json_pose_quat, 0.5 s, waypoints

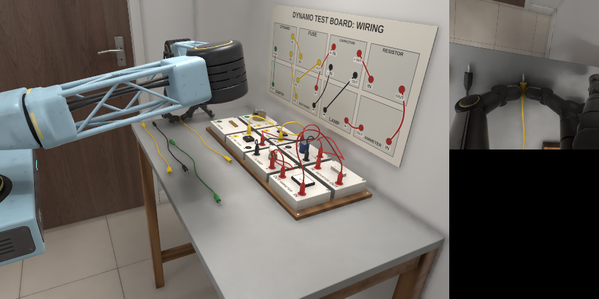R 658 499 11, 6 26 -96, 100 4 7, 4, tips 0 -16 158, 30 119 162, 0 11 160, -30 119 162. Camera 241 -652 503, 42 79 -46, 89 -46 0
{"arm": {"position": [0.658, 0.499, 0.011], "rotation": [0.068, -0.683, -0.718, -0.114], "gripper": 0.004, "thumb": [0.000, -0.016, 0.158], "index": [0.030, 0.119, 0.162], "middle": [0.000, 0.011, 0.160], "ring": [-0.030, 0.119, 0.162]}}

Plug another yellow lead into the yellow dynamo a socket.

{"arm": {"position": [0.615, 0.492, 0.076], "rotation": [0.044, -0.733, -0.671, -0.101], "gripper": 0.000, "thumb": [0.000, -0.010, 0.155], "index": [0.030, 0.110, 0.169], "middle": [0.000, 0.002, 0.155], "ring": [-0.030, 0.106, 0.170]}}
